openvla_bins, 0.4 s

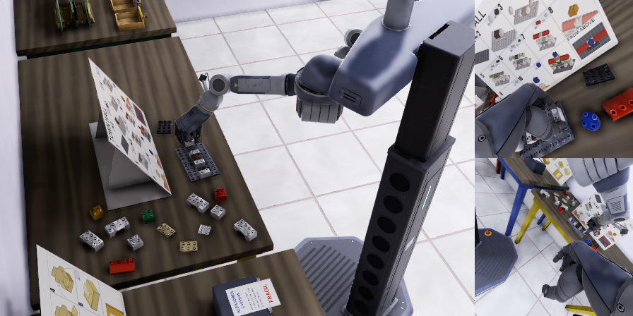R 294 -177 1847, -1 73 69, -79 41 -45, 34, tips 15 13 124, 15 81 125, 7 44 74, -10 40 66, -22 39 60. L -160 -59 1808, -2 72 70, 92 -26 28, 15, tips 15 -25 124, 15 -65 125, 7 -44 63, -10 -42 56, -22 -42 51. Base. Camera 1243, 1 -72 -69

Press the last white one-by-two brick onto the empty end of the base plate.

128 128 128 128 128 128 91 128 128 128 128 128 128 128 128 128 128 128 128 128 128 128 128 130 130 127 130 126 1 128 128 128 128 128 128 128 128 128 128 128 128 128 128 128 128 128 128
